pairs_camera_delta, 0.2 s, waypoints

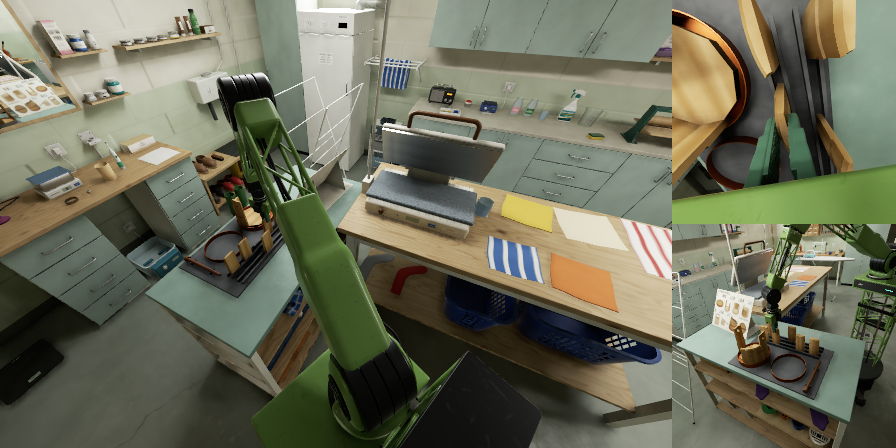R -349 -13 1219, 0 72 70, 90 30 -31, 12. Base. Camera 952, 0 -72 -70

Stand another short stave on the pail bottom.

position x=-3 y=-23 z=-18 rotation rx=+0.0 ry=+0.7 rz=+0.7 grip=-4 | base forward=+0 left=+0 turn_left=+0.0
